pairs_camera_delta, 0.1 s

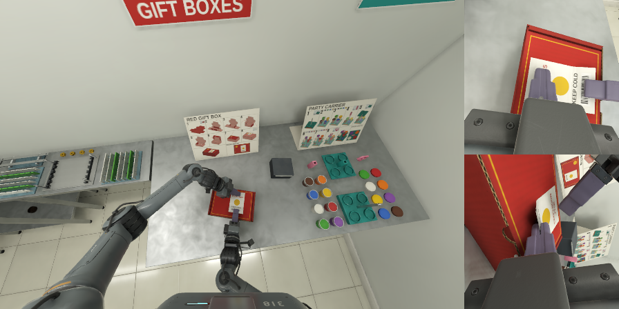R 20 298 804, 13 -64 75, 6 -75 -66, 0. L 28 211 827, 69 47 55, -15 84 -53, 0. Base. Head 0 66. Camera 1807, 0 -41 -91

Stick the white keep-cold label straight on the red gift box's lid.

R: position x=-2 y=+0 z=+0 rotation rx=+0.0 ry=-0.1 rz=+0.0 grip=-1 | L: position x=+5 y=+5 z=+9 rotation rx=+0.1 ry=-0.3 rz=+0.0 grip=+1 | base forward=+0 left=+0 turn_left=+0.0
